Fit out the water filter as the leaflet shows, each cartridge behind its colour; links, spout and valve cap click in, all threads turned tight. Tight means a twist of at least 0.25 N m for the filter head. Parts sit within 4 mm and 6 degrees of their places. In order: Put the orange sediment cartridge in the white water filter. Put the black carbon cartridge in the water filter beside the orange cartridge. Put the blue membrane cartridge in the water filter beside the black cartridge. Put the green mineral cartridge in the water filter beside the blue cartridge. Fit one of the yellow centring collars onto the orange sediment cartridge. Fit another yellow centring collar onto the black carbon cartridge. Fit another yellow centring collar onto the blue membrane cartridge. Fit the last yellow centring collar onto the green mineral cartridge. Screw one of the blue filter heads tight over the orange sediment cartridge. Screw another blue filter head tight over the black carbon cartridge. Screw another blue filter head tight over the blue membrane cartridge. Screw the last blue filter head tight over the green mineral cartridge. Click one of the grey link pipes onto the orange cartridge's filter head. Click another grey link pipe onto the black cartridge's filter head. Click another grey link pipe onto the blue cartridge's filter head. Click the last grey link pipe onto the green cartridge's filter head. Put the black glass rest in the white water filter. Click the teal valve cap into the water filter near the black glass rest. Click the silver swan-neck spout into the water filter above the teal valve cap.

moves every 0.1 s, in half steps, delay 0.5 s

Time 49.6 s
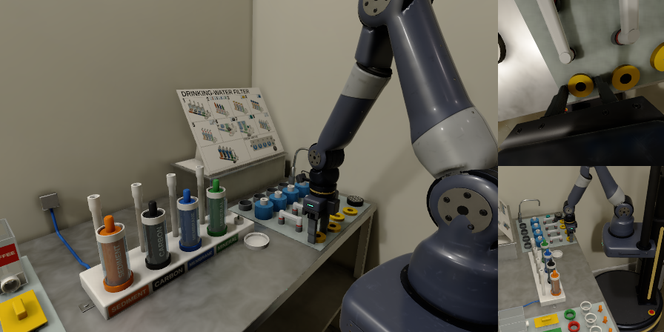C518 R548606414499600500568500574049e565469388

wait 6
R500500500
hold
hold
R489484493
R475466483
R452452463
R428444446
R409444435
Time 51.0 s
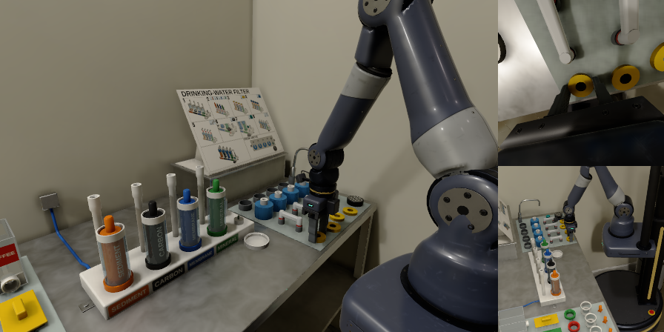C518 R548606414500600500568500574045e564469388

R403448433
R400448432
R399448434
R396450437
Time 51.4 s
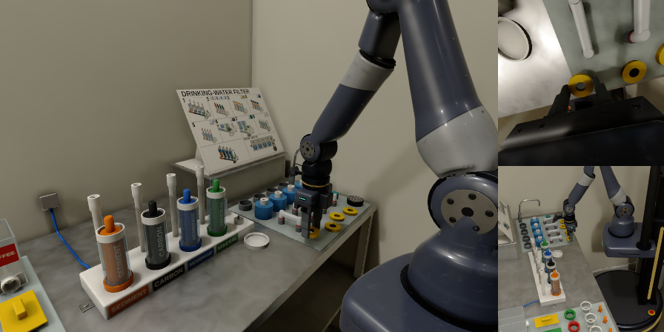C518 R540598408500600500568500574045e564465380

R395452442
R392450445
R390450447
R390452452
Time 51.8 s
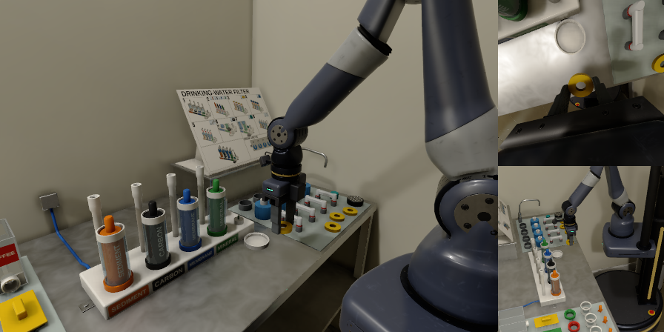C518 R516585392500600500568500574045e561461364

R386452453
R385454457
R388456461
R386456461
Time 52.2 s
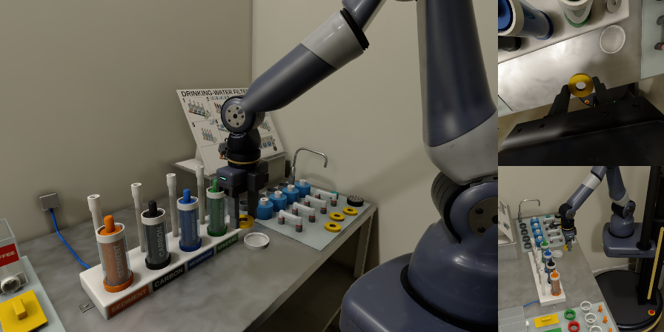C518 R495575381500600500568500574045e556461359

R387458463
R392468466
R402480471
R431500480
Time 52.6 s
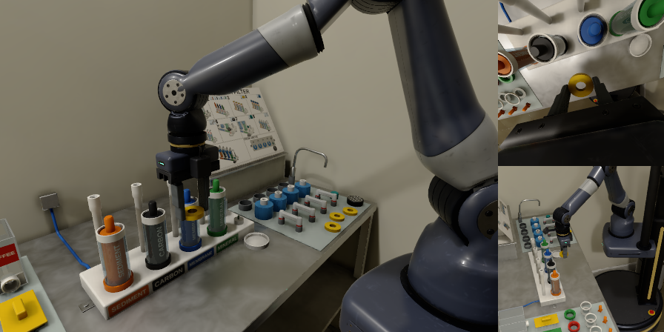C518 R469565371500600500567500574045e545466356

R461512490
R484510497
R497502499
hold
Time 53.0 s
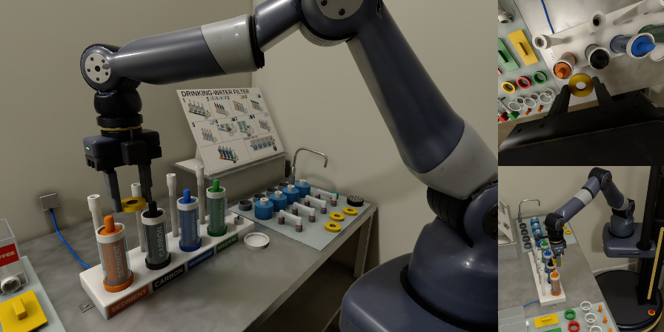C518 R445558363500600499567500574045e529478354

hold
hold
hold
hold
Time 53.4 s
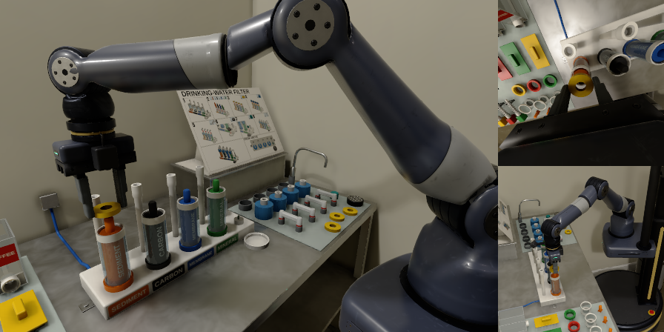C518 R437559361500600499567501574045e520486353

R503496501
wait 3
R504512499
R504524499
R504528499
R503528501
R503526501
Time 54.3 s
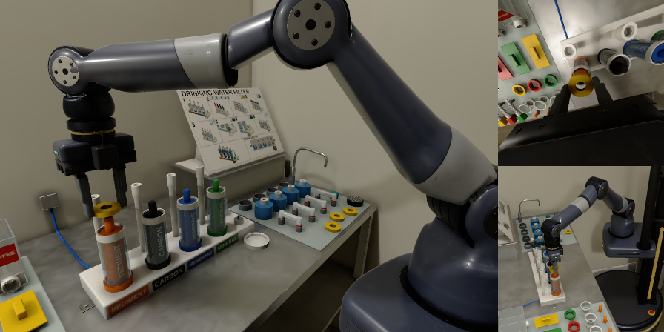C518 R437559361500600499567501574045e520486353

R502522499
R502512499
hold
hold
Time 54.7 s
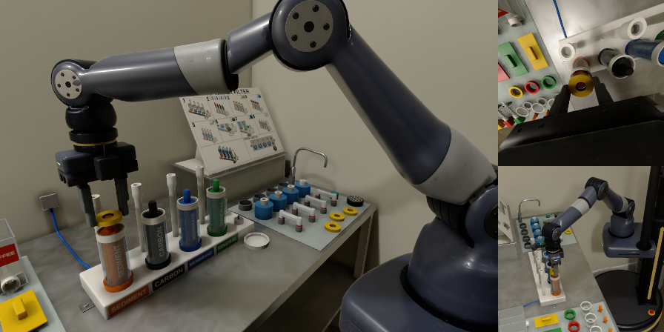C518 R437565361500600499567501574045e519487353

R503500501500500500511
hold
hold
hold
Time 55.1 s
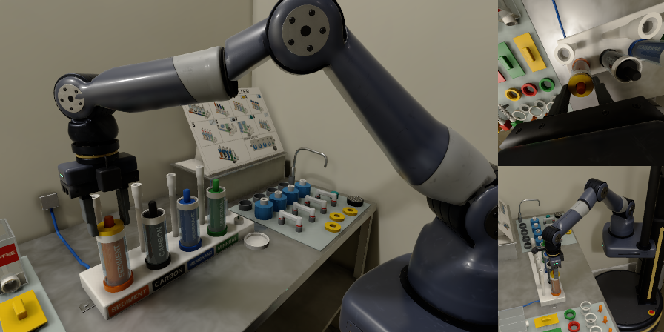C518 R437568361500600499567501574045e519488353

R502486499
R502468499
R517448507
R538430519
R566438535500502500504
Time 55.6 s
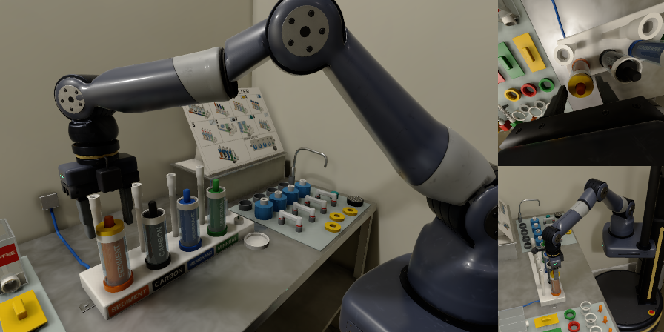C518 R437569361500600499567501574056e519488353

R594472549500506500500
R609506557500506500500
R613526558500506500500
R608536555502506499500
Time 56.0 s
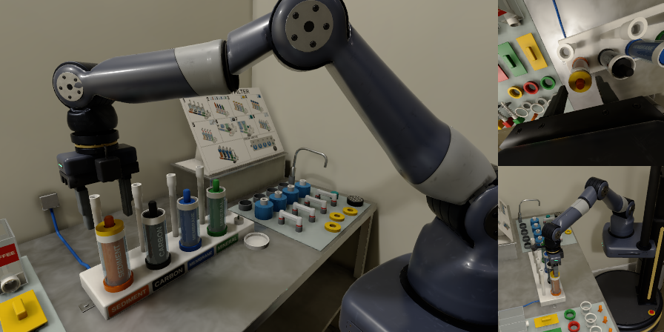C518 R438563361500600499567501574056e521486353

R609540557502506499500
R609538557499506498500
R610538559499508498500
R609540557500508500500
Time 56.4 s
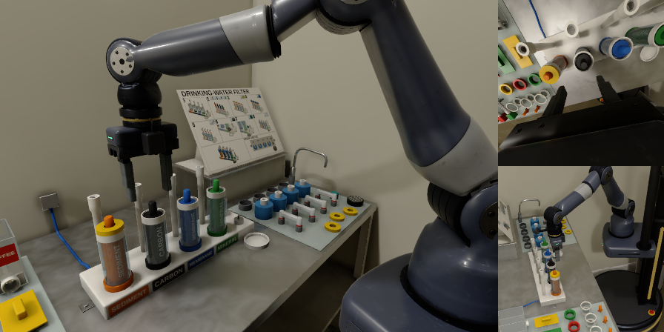C518 R457556371499600499570501572060e537472356

R608540555500508500500
R609538557502508499500
R610538559502508499500
R607538558499508498500
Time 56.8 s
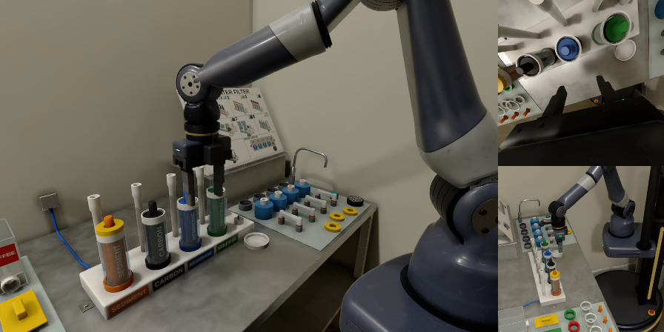C518 R480564384499600499573501568060e550464360

R606538556499506498500
R607540558502506499500
R607540558502506499500
R607540558502506499500
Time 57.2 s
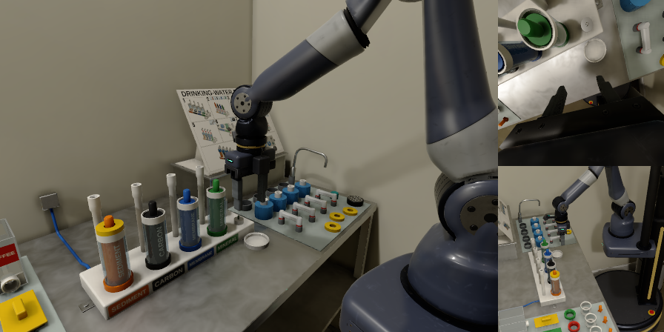C518 R504574396499600500577501564060e561461363

R608540560502506499500
R602542555501506497500
R594544549499506498500
R572540540
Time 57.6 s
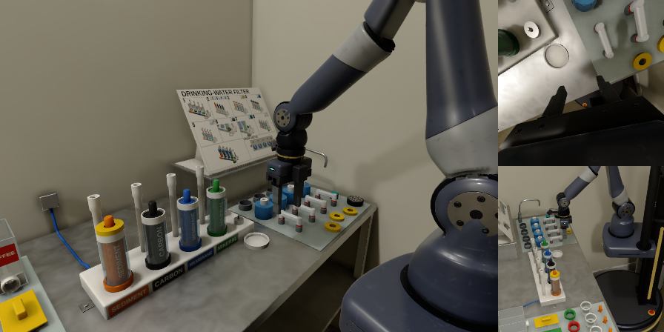C518 R528582409499600499581501559060e567460369

R547534527
R524522515
hold
R501500502
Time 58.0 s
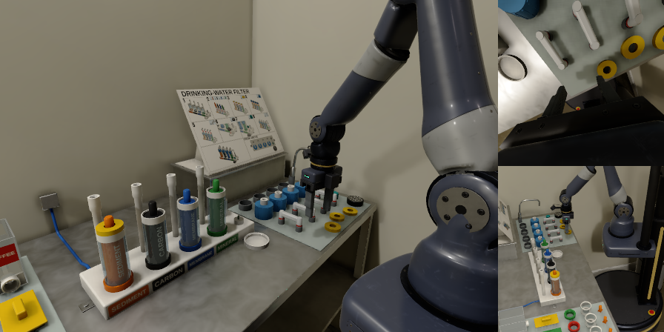C518 R551591421499600500583501555060e573462380

R500500500
hold
hold
hold
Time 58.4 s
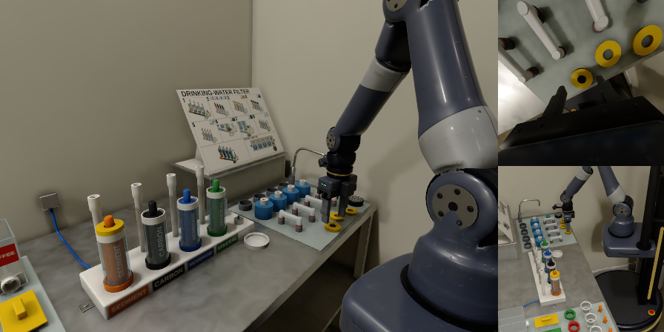C518 R562599427499600499584501554060e576466389

R499500498
R497500499
hold
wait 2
R502514499
